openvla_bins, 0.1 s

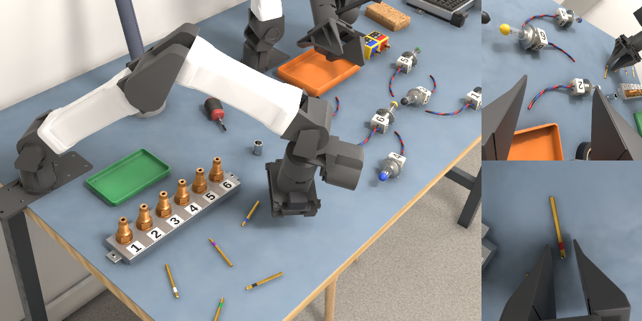R 78 45 1179, -9 50 86, 99 -3 12, 27. L 241 -228 1380, 12 91 -40, -72 -19 -66, 75. Camera 819, 7 -75 -65

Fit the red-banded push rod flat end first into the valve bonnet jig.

128 129 128 135 128 129 91 128 128 128 128 128 128 255
